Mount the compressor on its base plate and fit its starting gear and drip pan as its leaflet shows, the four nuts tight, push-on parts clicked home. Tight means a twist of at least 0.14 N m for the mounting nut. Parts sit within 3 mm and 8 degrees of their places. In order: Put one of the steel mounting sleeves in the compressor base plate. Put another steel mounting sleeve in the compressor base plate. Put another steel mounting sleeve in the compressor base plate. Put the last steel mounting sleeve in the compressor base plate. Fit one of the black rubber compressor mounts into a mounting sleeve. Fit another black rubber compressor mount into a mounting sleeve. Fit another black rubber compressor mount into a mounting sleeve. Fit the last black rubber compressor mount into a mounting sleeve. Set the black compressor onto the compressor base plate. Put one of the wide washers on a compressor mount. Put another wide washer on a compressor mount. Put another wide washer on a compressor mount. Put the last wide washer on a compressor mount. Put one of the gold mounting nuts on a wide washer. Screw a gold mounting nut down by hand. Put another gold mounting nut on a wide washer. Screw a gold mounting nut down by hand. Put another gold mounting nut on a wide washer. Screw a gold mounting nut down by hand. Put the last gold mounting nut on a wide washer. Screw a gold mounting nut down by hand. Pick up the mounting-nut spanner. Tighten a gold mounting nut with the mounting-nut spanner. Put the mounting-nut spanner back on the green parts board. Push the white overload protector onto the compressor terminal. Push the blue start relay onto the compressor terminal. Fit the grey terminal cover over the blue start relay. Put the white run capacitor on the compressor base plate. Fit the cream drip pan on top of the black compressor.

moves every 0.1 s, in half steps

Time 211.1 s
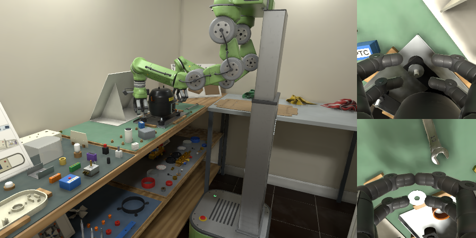C517 R504593644499600501559501420000t518492630i518505630m482519631r482482631e577552628 L451592568500600502465498594035t518526631i518475631m482474631r482525630e524540543

R509490384498522501500e516494482 Le498502501
R507494383498522501500e510492484
R505498384497524499500e500496485
R503502389497524499500e491504484 L502500499
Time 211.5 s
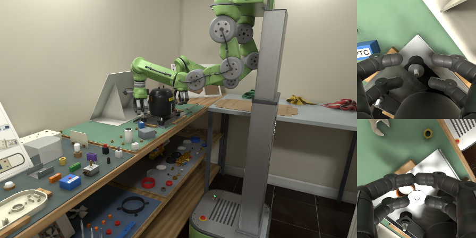C517 R506591620499600501545501411000t518492630i518505630m482519631r482482631e579551624 L451592568500600502465498594035t518526631i518475631m482474631r482525630e524540543

R501506410498520501500e489506485
R499506435498514501500e489506490
R500504465497508499500e490504493
hold
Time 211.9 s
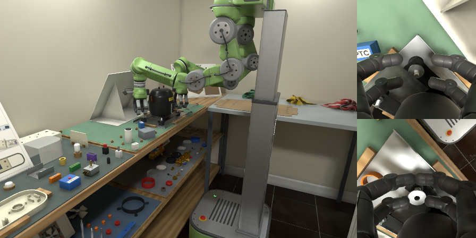C517 R505592605500600501535501406000t518492630i518505630m482519631r482482631e577552621 L451592568500600502465498594035t518526631i518475631m482474631r482525630e524541543

hold
Ri500497499
hold
hold
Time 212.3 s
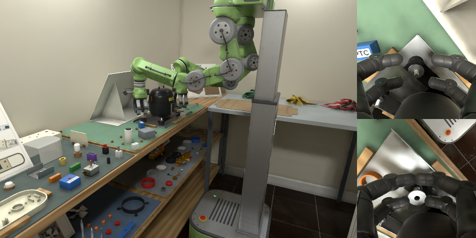C517 R505592605500600500535500406000t518492630i518505630m482519631r482482631e577552622 L451592568500600502465498594035t518526631i518475631m482474631r482525630e524541543

R503504501499500503500
R503510501497500503500
R503514501
R501514502
